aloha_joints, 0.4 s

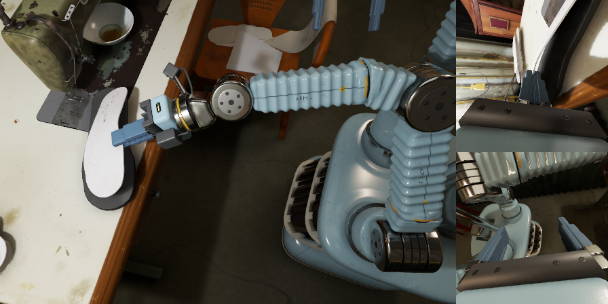R joints -24 -1 -7 86 28 100 101, 341 -92 917, -23 70 -68, 97 24 -7, 94. L joints 109 -56 88 94 -5 15 134, 671 236 831, 80 50 -32, -27 -17 -95, 3. Torso joints 211. Camera 406 412 1351, 12 -38 -92, -94 -33 1
[1.900, -0.971, 1.538, 1.635, -0.084, 0.254, 2.346, 0.03, -0.420, -0.013, -0.117, 1.494, 0.497, 1.739, 1.767, 1.00, 0.211]

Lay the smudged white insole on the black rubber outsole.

[1.940, -0.965, 1.590, 1.653, -0.065, 0.247, 2.331, 0.05, -0.420, -0.012, -0.117, 1.493, 0.497, 1.740, 1.767, 1.00, 0.211]
